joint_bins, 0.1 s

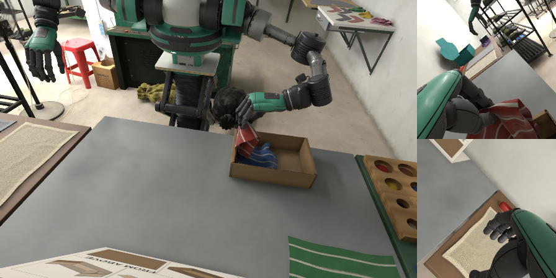R joints 42 108 -31 130 88 -43 23, 445 -324 1012, 10 2 -99, 97 24 10, 60, tips 15 9 125, 21 85 125, 4 84 126, -13 85 122, -28 87 109. L joints 59 70 -50 83 138 -82 -85, 474 293 951, 2 -41 -91, 0 91 -41, 0, tips 14 -37 126, 22 -51 126, 4 -51 125, -12 -47 122, -27 -49 109. Torso joints 229. Base. Camera 1057 269 1357, -76 -10 -65, -18 98 5

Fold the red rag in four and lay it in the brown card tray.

128 128 128 128 128 128 128 160 128 128 128 128 128 128 128 128 128 128 128 128 128 128 128 128 128 128 128 128 128 128 0 128 128 128 128 128 128 128 128 128 128 128 128 128 128 128 128 128 128 128
